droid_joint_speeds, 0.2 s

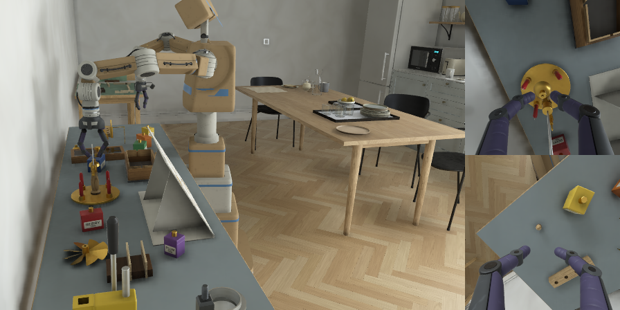R joints 109 50 -120 107 -72 7 80, 372 -360 151, 0 0 -100, 43 90 0, 39, tips 0 -28 146, 0 28 146. L joints 100 46 -120 47 -77 20 91, 443 534 153, 0 1 -100, -100 2 0, 24, tips 0 21 146, 0 -20 146. Torso joints 532. Base. Camera 63 2076 653, -9 -95 -31, -100 8 3

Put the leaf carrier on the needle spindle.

[-0.04, -0.27, 0.00, -0.14, 0.07, 0.06, -0.63, 0.69, 0.000, 0.000, 0.000, 0.000, 0.000, 0.000, 0.18, 0.09, 0.13, 0.87, -0.03, -0.26, 0.72, 0.78, 0.000, 0.000, 0.000, 0.000, 0.000, 0.000, 0.012, 0.000, 0.000, 0.00]
